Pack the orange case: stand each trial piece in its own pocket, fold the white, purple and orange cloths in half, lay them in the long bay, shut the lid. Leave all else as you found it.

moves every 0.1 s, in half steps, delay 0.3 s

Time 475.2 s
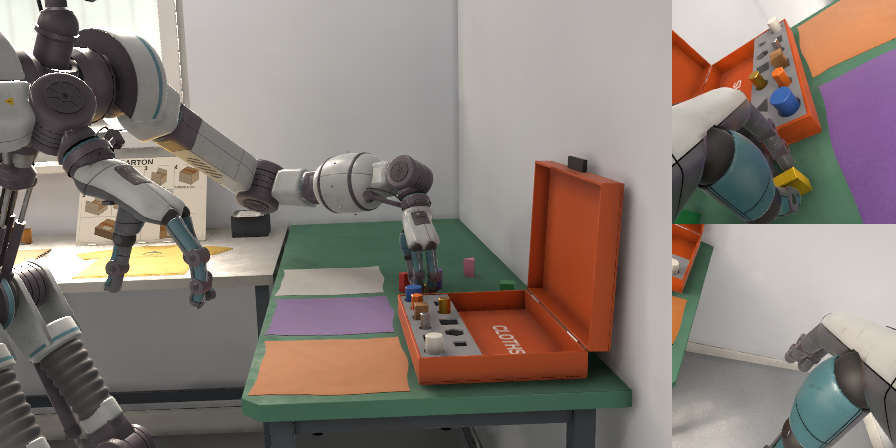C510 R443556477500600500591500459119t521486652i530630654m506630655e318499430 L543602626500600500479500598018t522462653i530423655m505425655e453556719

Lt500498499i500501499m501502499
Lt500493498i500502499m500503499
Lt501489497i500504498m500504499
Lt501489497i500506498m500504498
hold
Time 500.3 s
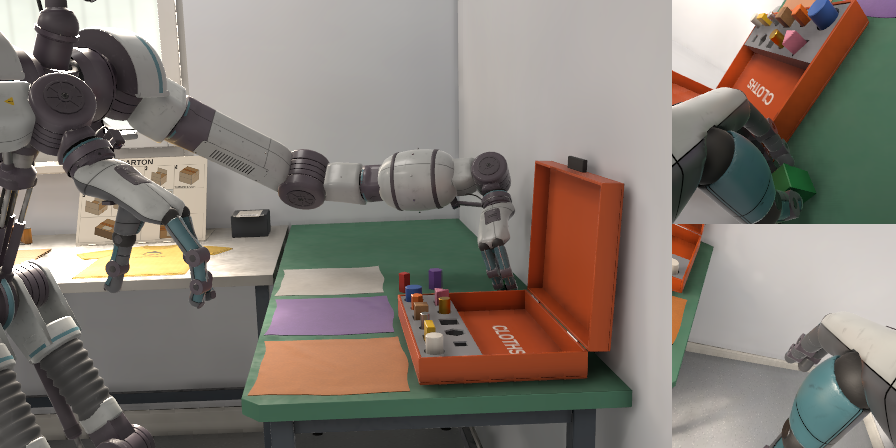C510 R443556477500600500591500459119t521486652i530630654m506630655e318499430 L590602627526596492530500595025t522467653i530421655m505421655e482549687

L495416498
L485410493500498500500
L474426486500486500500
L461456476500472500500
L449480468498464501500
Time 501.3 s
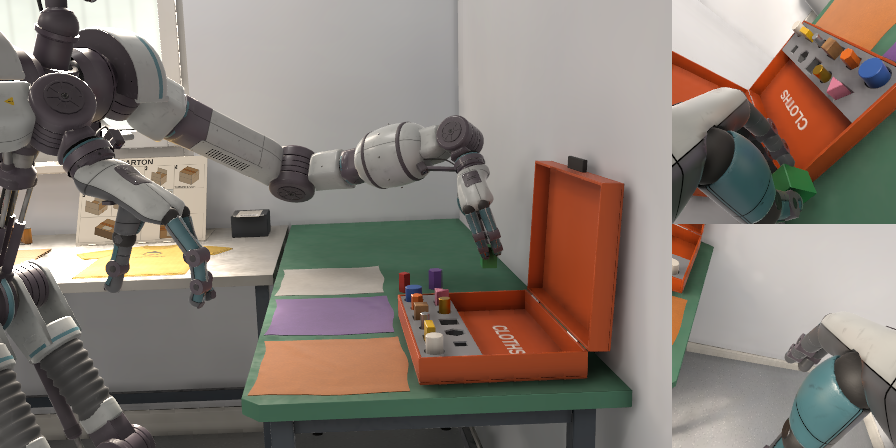C510 R443556477500600500591500459119t521486652i530630654m506630655e318499430 L577580619527596500502499600025t522467653i530422655m505421655e475547702

L483500466500464500500
L484502463500464500500
L484500457500462500500
L482500453500462500500
L484500451500464500500
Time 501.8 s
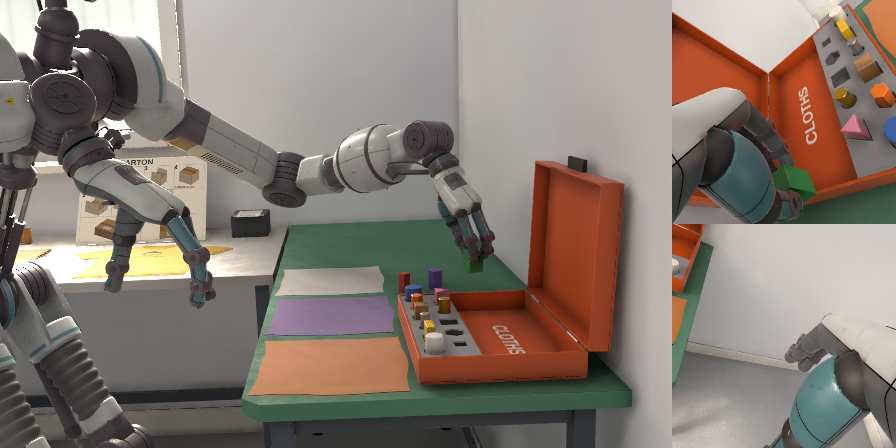C510 R443556477500600500591500459119t521486652i530630654m506630655e318499430 L568580607526596509468499595025t522467653i530422655m505421655e471551704

L484500451502464499500
L485498450501462497500
L484500451502462499500
L484500451502464499500
L484500451502464499500
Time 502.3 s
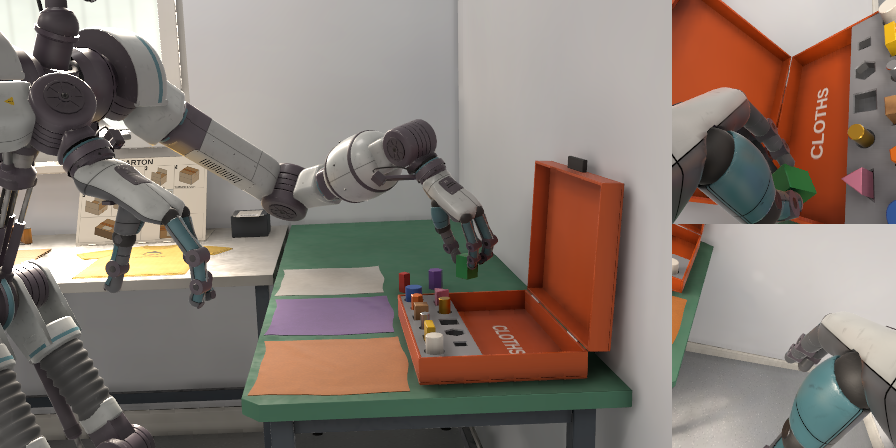C510 R443556477500600500591500459119t521486652i530630654m506630655e318499430 L563579595521596517438499578025t522467653i530422655m505421655e472558695

L484502451502462499500
L484500451502462499500
L484500451502462499500
L485500450503464501500
L484502451503464501500
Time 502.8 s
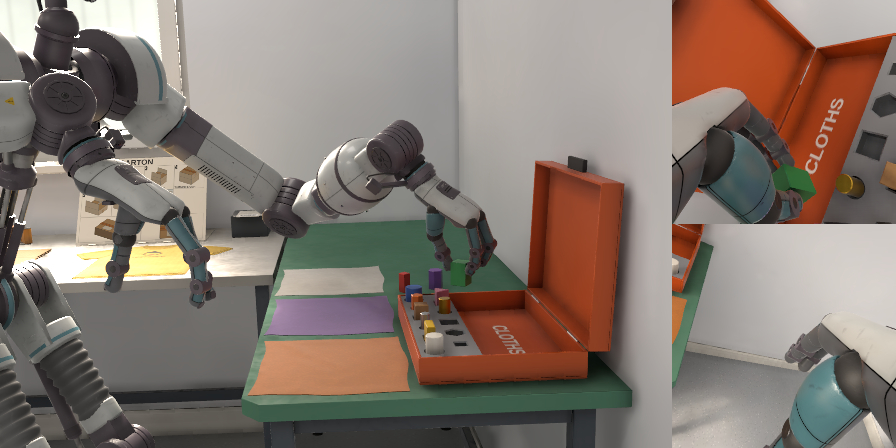C510 R443556477500600500591500459119t521486652i530630654m506630655e318499430 L559579582514596523415500552025t522467653i530422655m505421655e474565678

L484502451504462500500
L485500454504462499500
L486504458502464499500e508500429
L488522462503472501500
L491538469503480501500
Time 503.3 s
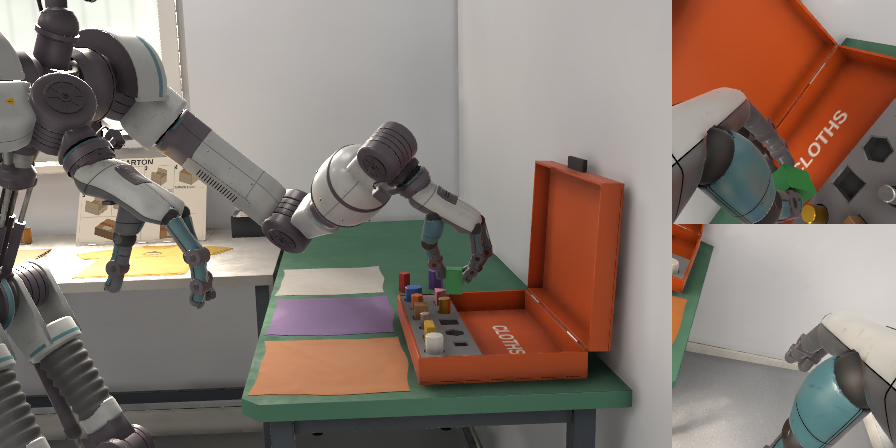C510 R443556477500600500591500459119t521486652i530630654m506630655e318499430 L554579570505596527402499519025t522467653i530422655m505421655e476569657

L493546481503488501500
L498540494
L500524500
L498510501
hold
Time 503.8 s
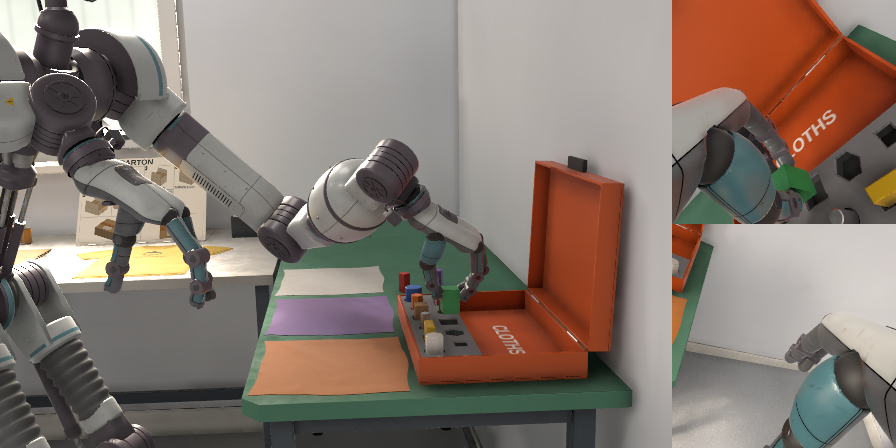C510 R443556477500600500591500459119t521486652i530630654m506630655e318499430 L551587562499596529400499499025t522467653i530422655m505421655e476571643

hold
L500504500499502498500
L501508502
L501510502500502500500
L500508500
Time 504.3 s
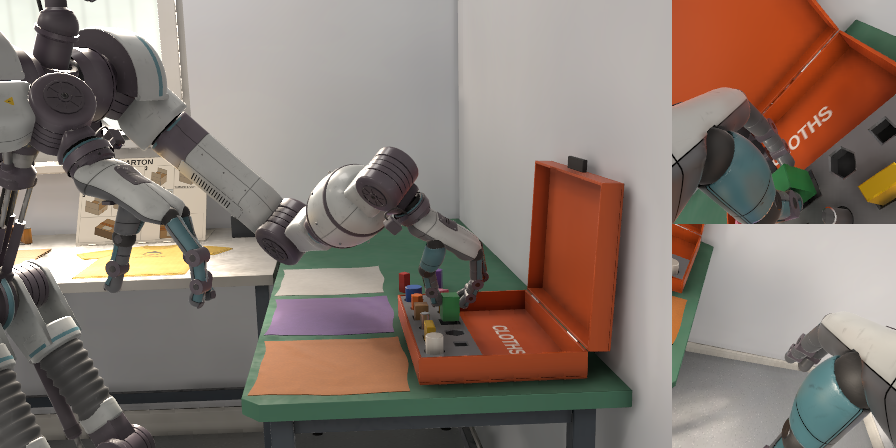C510 R443556477500600500591500459119t521486652i530630654m506630655e318499430 L551589562499596529400499500025t522467653i530422655m505421655e475572643

L500510500
L500512500
L500512500
L500512500
L500510500
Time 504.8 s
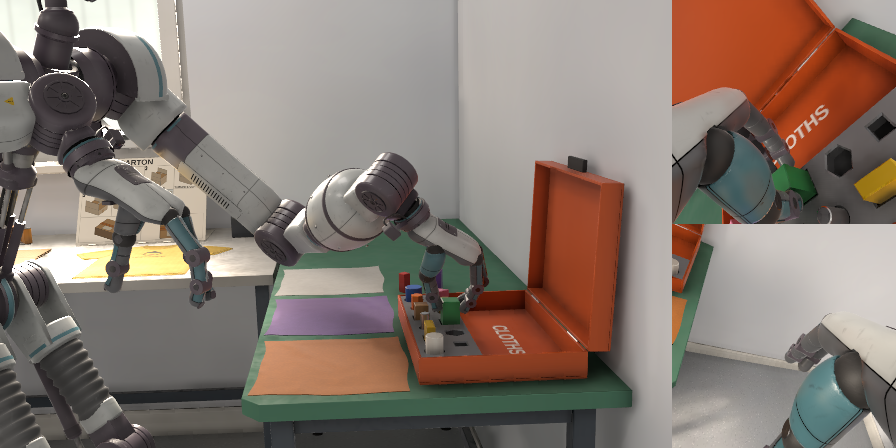C510 R443556477500600500591500459119t521486652i530630654m506630655e318499430 L551592562500596529400500501025t522467653i530422655m505421655e474573644

L500506500
L500502500
hold
hold
hold
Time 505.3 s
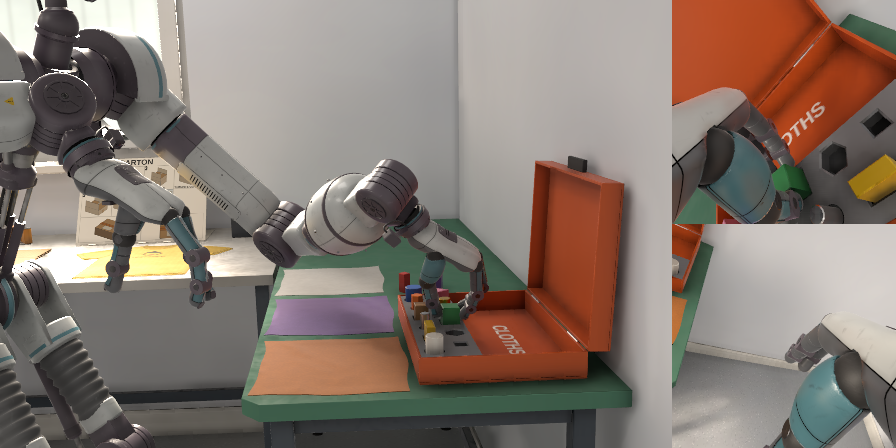C510 R443556477500600500591500459119t521486652i530630654m506630655e318499430 L551594562500596528400500501025t522467653i530422655m505421655e473574644

Lt500494499i500503499m500502499
Lt500499500i500501500m500501500
Lt500501500i500499500m500499500
L500500500m500499500
Lt500501500i500499500m500499500
Li500499500m500498500
Lt500505500i500495500m500495500
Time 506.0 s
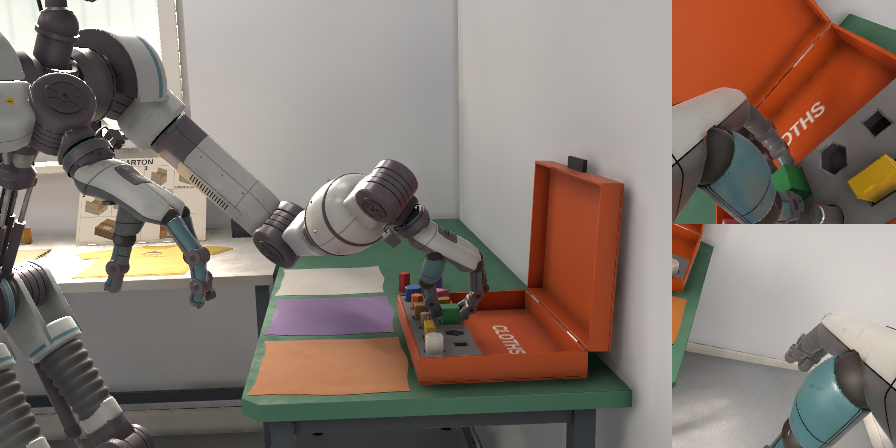C510 R443556477500600500591500459119t521486652i530630654m506630655e318499430 L551594562500596528400500501028t522469654i530420655m505420655e473574645

Lt500504500i500494500m500493500
Lt500502500
Lt500499500m500498500
Lt500498500
hold
